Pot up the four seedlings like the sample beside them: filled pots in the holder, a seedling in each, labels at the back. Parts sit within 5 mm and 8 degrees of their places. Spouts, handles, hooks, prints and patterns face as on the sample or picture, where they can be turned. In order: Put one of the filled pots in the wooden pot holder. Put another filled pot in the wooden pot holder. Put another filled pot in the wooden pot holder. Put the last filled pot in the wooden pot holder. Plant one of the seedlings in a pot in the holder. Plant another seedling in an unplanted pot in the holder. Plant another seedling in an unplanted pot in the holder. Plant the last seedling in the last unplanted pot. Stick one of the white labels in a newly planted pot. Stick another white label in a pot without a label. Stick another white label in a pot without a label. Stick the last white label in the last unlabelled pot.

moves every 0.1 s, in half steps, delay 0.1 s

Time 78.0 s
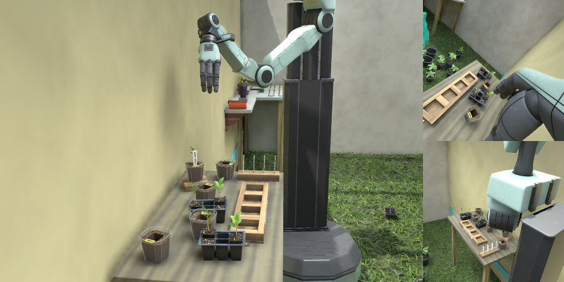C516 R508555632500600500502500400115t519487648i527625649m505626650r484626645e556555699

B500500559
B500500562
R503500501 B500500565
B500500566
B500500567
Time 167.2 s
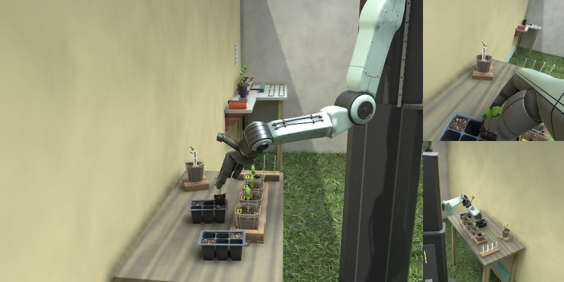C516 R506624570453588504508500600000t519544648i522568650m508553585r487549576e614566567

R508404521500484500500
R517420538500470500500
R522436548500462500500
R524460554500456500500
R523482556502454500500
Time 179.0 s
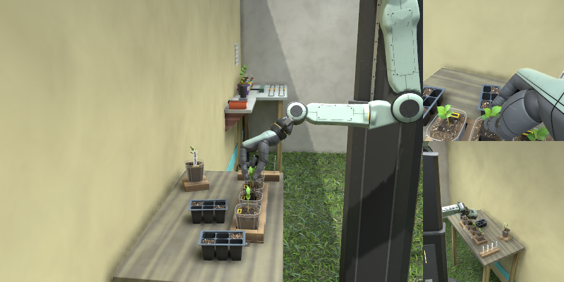C516 R531623565483588455404495527000t520544649i522568650m508553585r487549575e655567571

R502530500
R500522500
R500512500
R500504500
hold
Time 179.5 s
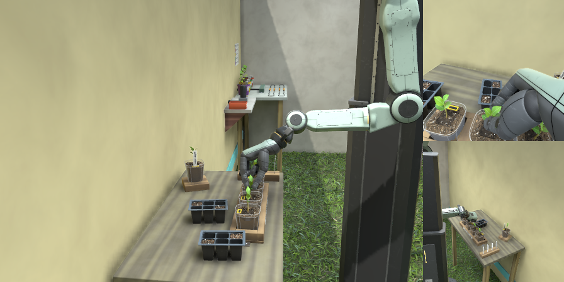C516 R531628565483588455404495527000t520544649i522568650m508553585r487549575e655567572

hold
R500498500
R500496500
R498496500500500502500
hold
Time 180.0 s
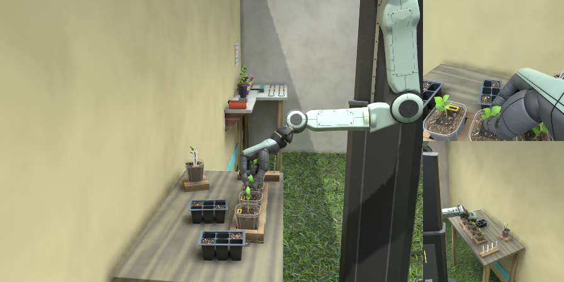C516 R531627565482588455404495527000t520544649i522568650m508553585r487549575e655567572

R500502498500500502500
R500504498
hold
hold
hold
Rt501502500i500499500
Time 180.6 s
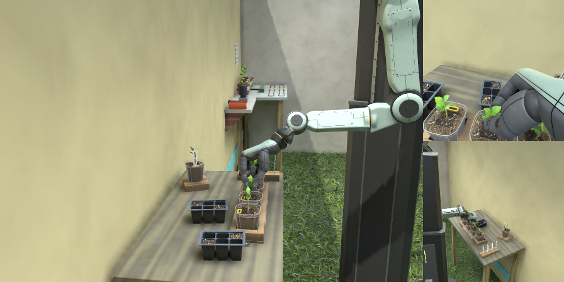C516 R531628565482588455404494527000t520544649i522568650m508553585r487549575e655567572

Rt499500500i500499500
Rt500499500i500501500
hold
Rt500499500i500501500
Rt500498500i500502500
Rt500494500i499505500
Rt500491500i499509500m500500502r500499502
Rm500500503r500499504
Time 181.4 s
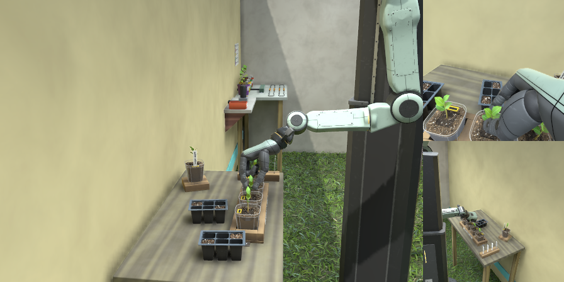C516 R531628565482588455404494527007t519537649i521574650m508553585r487549575e655567572

Rt500496500i499505500
Rm500500502r500500503
Rm500500502
R502494504
R501480510
R504456524
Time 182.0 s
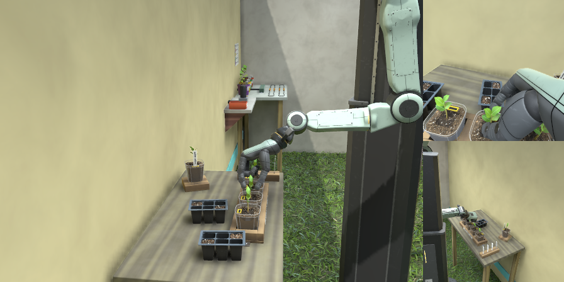C516 R531627566482588455404494527013t519533649i521579651m508553589r487549580e655567571

R506432543
R513424563506500497500
R519434584512500495500
R522458600519500494500
R525484608523500490500
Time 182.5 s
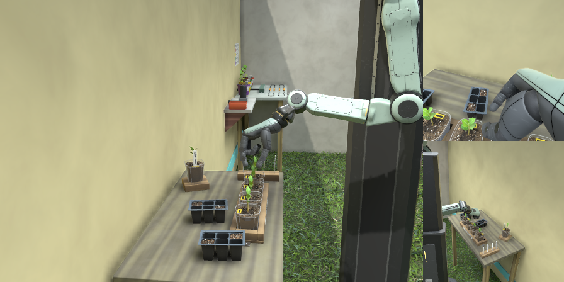C516 R534611579483590459404494527013t519533649i521579651m508553589r487549580e654567568

R524500614527500488500
R518506616529502488500
R512508615529502488500
R504508617529500488500
R494510616529500488500
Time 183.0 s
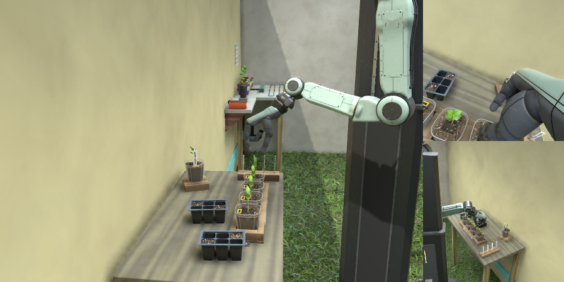C516 R540610611491598482404496527013t519533649i521579651m508553589r487549580e645568568

R484508615531500489500
R476508616531500489500
R466508614529500488500
R463512607527500490500
R466522597527500490500
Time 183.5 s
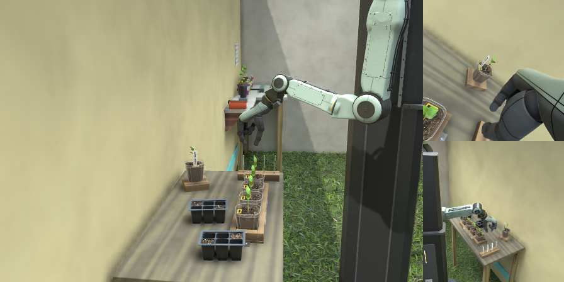C516 R535613647502600510403499526013t519533649i521579651m508553589r487549580e627568583

R474530572521500494500
R485532537512500497500
R495526512
hold
hold
